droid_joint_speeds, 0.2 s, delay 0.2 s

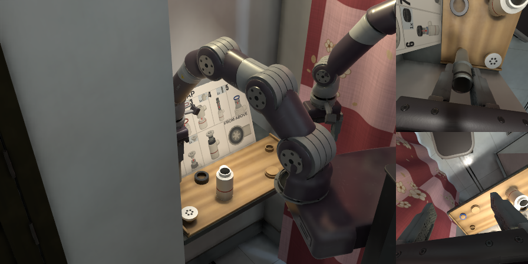R joints -47 13 18 116 0 32 47, 283 49 332, 0 0 -100, 0 100 0, 94. L joints 32 44 27 71 0 36 78, 459 438 205, 1 1 -100, -94 -35 -2, 31. Torso joints 871. Base. Camera -700 585 1182, 78 -15 -61, -21 -98 -2

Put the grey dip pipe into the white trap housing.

[0.00, 0.01, 0.00, -0.01, 0.00, 0.00, 0.01, 0.00, -0.36, -0.54, 0.15, 0.52, 0.00, -0.12, 0.37, 0.78, 0.000, 0.000, 0.000, 0.00]
